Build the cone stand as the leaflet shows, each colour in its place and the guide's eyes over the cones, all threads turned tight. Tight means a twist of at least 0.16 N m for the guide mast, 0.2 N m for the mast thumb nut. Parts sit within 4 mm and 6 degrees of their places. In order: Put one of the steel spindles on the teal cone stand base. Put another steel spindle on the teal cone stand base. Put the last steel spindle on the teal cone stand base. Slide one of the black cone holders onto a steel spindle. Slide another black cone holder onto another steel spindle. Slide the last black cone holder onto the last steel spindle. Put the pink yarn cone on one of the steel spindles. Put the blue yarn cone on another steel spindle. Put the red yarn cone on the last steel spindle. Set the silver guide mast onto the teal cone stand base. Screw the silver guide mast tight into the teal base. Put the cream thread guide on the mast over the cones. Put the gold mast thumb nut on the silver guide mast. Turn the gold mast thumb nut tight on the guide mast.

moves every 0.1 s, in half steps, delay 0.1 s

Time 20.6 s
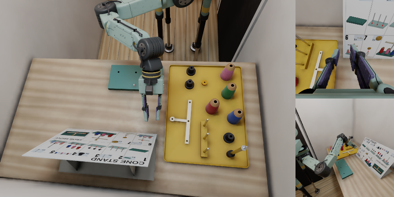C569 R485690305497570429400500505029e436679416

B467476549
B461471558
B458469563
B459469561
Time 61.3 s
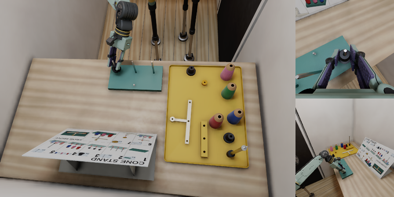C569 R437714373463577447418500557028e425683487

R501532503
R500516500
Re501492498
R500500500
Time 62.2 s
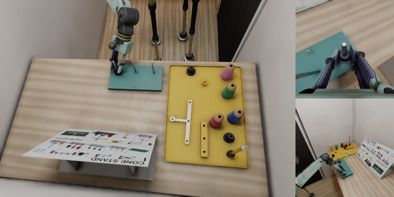C569 R437719373463577447418500558028e425684488

hold
hold
hold
hold
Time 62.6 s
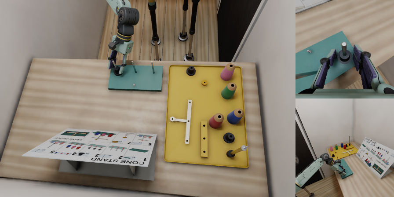C569 R437719373463577447418500558048e425684488

hold
hold
R506486509
R514468519
R520444525500498500500
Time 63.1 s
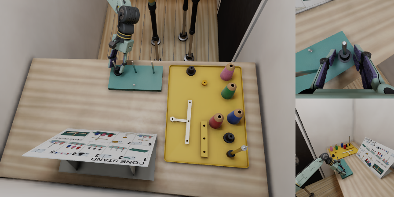C569 R438717374463577447418500557048e425683488

R524426525503496499500
R528412516504494498500
R536408504504494498500
R560422499504492498500e508444469
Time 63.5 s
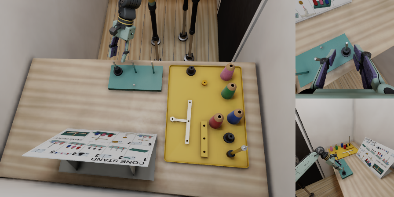C569 R444699379466578447416500555048e426676490

R583444497504490498500e509448460
R598474496504488498500e509462453
R606500497507488497500e508470448
R604520498506490499500
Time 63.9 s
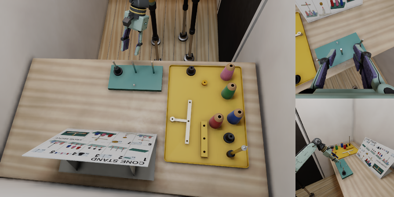C569 R466690378472580448412500547048e429664479

R605528499504492498500
R604534501504492498500
R603536500504490498500e519482431
R603536500505490496500e523480427
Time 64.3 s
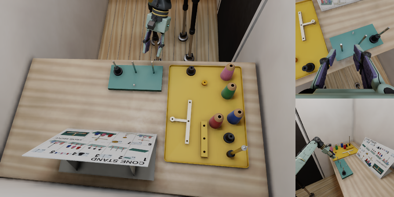C569 R486696378475582448409499542048e431661468

R603534500505490496500e529480421
R601532499504492498500e537480417
R603532500501492498500e547480413
R603530500501494498500e549502403
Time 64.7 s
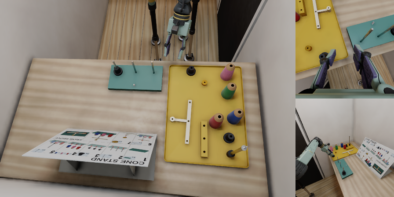C569 R508704378479583449407499537048e438656450

R595528500504494498500e548524400
R575524498504494498500e543522423
R548514500
R523506501
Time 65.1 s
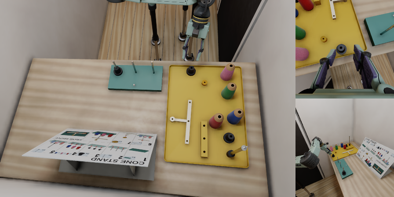C569 R526709378482585450406499533048e449658430

hold
R500500500
hold
R500502500
R498516489500498500500
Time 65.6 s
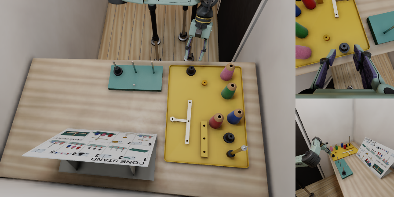C569 R528710378482585450405500533048e451658428

R494532480
R492546471
R490554467
R491546473
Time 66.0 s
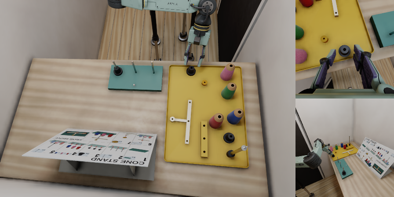C569 R527719372483585450405499532048e450663426

R495530482498500499500
R498514492
hold
hold
